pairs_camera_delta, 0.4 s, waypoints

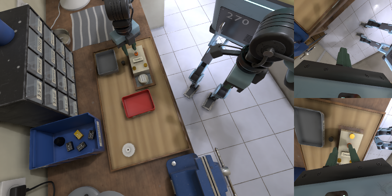R -78 -220 671, 8 35 93, 79 -59 15, 34. L 261 -42 468, 9 35 93, 58 -78 24, 0. Base. Camera 1532, -9 -34 -93

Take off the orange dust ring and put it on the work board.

R: position x=+25 y=+3 z=+27 rotation rx=+2.0 ry=+8.1 rz=+20.8 | L: position x=+0 y=+0 z=+0 grip=+1 | base forward=+0 left=+0 turn_left=+0.0
